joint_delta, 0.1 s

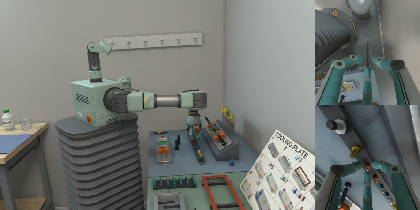R joints 87 40 -102 92 -120 90 -55, 529 -234 896, 0 0 -100, -16 -99 0, 23, tips 0 -20 146, 17 10 147, -17 10 147. L joints 83 59 -82 130 -130 115 100, 379 262 984, 0 0 -100, 39 92 0, 23, tips 0 20 147, 17 -10 147, -17 -10 146. Torso joints 401. Base. Camera -593 -1238 1502, 62 74 -25, 76 -65 -6

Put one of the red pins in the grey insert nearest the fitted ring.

R494498499496498495501499t500500500i500500500m500500500 L500500500500500500500501t500500499i501500501m499499501 B500500500
